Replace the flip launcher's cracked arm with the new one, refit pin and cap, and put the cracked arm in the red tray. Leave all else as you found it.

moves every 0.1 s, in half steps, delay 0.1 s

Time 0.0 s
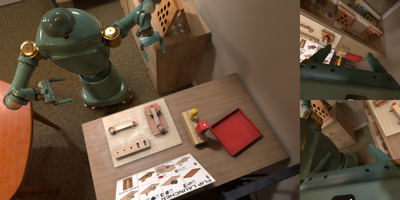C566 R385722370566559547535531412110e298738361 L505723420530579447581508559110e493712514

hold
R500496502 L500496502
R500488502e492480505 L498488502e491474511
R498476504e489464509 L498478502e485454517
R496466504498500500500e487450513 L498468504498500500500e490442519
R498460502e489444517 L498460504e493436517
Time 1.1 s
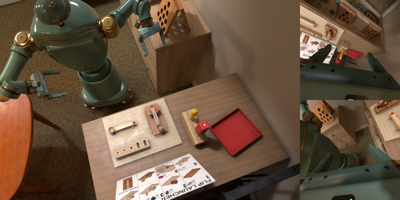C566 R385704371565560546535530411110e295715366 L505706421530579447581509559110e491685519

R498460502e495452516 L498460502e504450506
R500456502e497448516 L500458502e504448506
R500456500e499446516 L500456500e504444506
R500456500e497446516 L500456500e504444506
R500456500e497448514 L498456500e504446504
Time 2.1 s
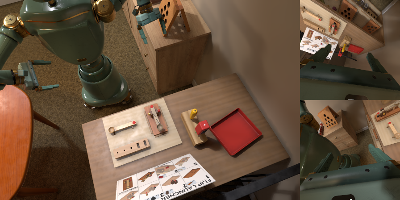C566 R385682371565560546535531411110e295688374 L505684421530579447581509559110e493658520

R500460500e499452512 L500458500e504450504
R500462500e499452512 L498460500e504452502
R500460500e501452512 L500460500e502452502
R500460500e501454512 L500460500e502452502
R500460500e501452510 L500458500e502450502
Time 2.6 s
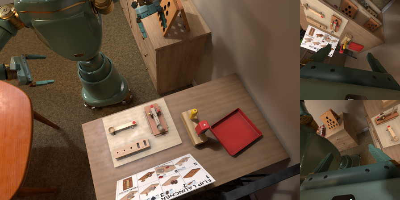C566 R385673370565560546535531411110e295677376 L505674421530579447581508558110e494647520

R500460498e501452510 L500460500e502448502
R500458498e501450510 L500460500e502446502
R500462500e499450512 L498460500e502444502
R500468500e497452512 L498466498500500500500e502446502
R498476498e497466508 L500478500e500458500
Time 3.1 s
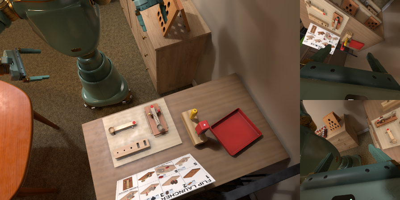C566 R385662370565560547535531411110e295662380 L505663420530579447581508559110e495630521

Re498482504 L500488500e496472500
R500496498 Le494488500
hold
L500498500
hold
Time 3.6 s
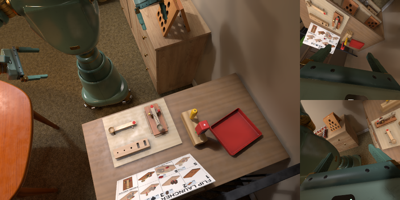C566 R385661370565560546535531411110e295660380 L505662420530579447581508559110e494627521

hold
hold
B503502501
B507505503
B511509504
R504500500502500500500 B514511505
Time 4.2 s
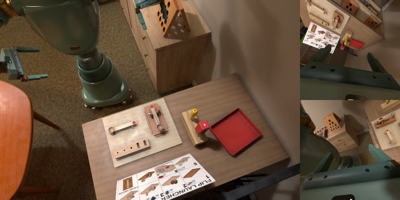C566 R387661368565560547535530412110e298660378 L507662420531579447580508559110e496627520

B517514506
B520516508
B523519509
B526521510
B529522510
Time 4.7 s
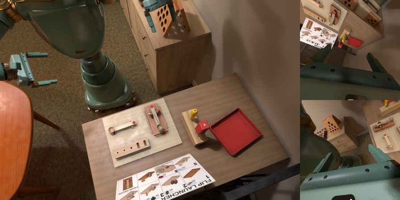C566 R400661361564559549538531413110e312660367 L519662415532579448579508561110e506627514

B530524511
B531525512
B532526512
B532526512
B532526512
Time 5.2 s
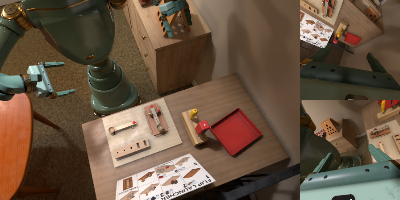C566 R422661349562559551541531414110e333660351 L538662408534579449576508564110e521627507

B532525512
B531524511
B529523511
B528522510
B525520509
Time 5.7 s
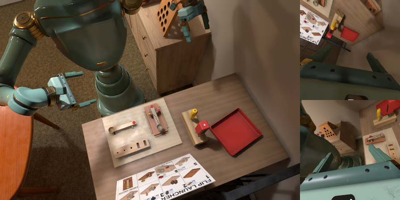C566 R443661338560559554545531416110e354660336 L556662402536579451573508567110e535627500

B522518508
B520516508
B517513506
B513510505
B509507503
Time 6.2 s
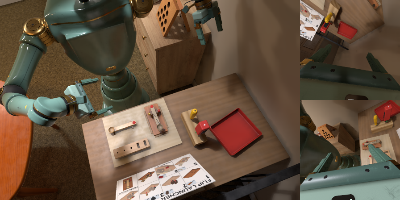C566 R457661331558559556547531417110e367660328 L569662398537579452572509569110e544627496

R496498502 B505504502
hold
hold
hold
hold
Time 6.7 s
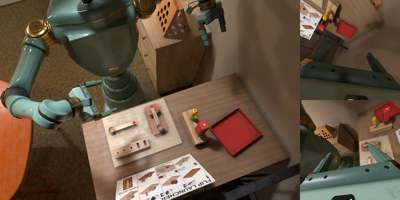C566 R459661330558559556548531418110e369660327 L571662397538579452571508570110e545627495

hold
R504520504498502498500 L489520485499498506500
R508544505496502496491 L475540468497494510489
R512568505496504494500 L464562451495492516500
R514578505496506494500 L457574441496490518489
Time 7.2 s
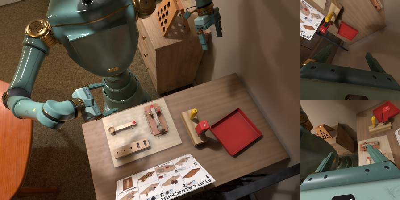C566 R461669331560559553547528416101e367665328 L567669392534581452568515572099e550627490

R517584507494506495500 L451580438496488520500
R517586509493506493488 L451580438494488523493e562552425
R517586509493506493500 L451580440492488523500e562582427
R515586509494506495500 L449582442494488523490e558608423
R515586509494506495500 L446584448494488523500e544628424
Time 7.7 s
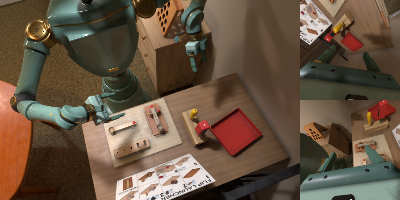C566 R465691333566558547544521412089e364679331 L554691375523584451556530578074e565644471

R517588507493506493488 L444586454494488525500e525640434
R517586507493506493500 L443584461492486527500e508624449
R517584509491506493500 L441582467492484529492e497600460
R515586509492506495500 L438582475493484531500
R515586509494506495488 L436580483491484531500
